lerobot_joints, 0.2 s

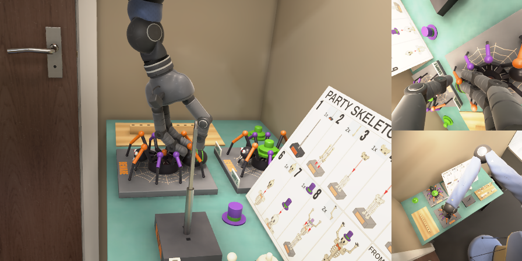R joints 98 36 -126 114 -74 -27 61, 710 -312 898, 27 -33 -91, -24 89 -39, 16, tips 0 -20 177, 15 19 178, -15 19 178. Torso joints 810. Base. Camera 20 -826 1276, 75 55 -37, 61 -79 8
{"j1.pos": 97.8, "j2.pos": 36.5, "j3.pos": -126.4, "j4.pos": 114.1, "j5.pos": -74.0, "j6.pos": -27.2, "j7.pos": 61.2, "grip.pos": 11, "thumb_x.pos": 0.0, "thumb_y.pos": -20.0, "thumb_z.pos": 176.9, "index_x.pos": 15.2, "index_y.pos": 18.7, "index_z.pos": 177.9, "middle_x.pos": -15.2, "middle_y.pos": 18.8, "middle_z.pos": 177.9, "t1.pos": 809.9, "forward.pos": 0.0, "left.pos": 0.0, "turn_left.pos": 0.0}

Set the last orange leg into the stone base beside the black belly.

{"j1.pos": 97.8, "j2.pos": 36.5, "j3.pos": -126.4, "j4.pos": 114.1, "j5.pos": -74.0, "j6.pos": -27.2, "j7.pos": 61.2, "grip.pos": 15, "thumb_x.pos": 0.0, "thumb_y.pos": -22.7, "thumb_z.pos": 176.9, "index_x.pos": 15.2, "index_y.pos": 22.0, "index_z.pos": 177.9, "middle_x.pos": -15.2, "middle_y.pos": 22.1, "middle_z.pos": 177.9, "t1.pos": 809.8, "forward.pos": 0.0, "left.pos": -0.1, "turn_left.pos": 0.0}
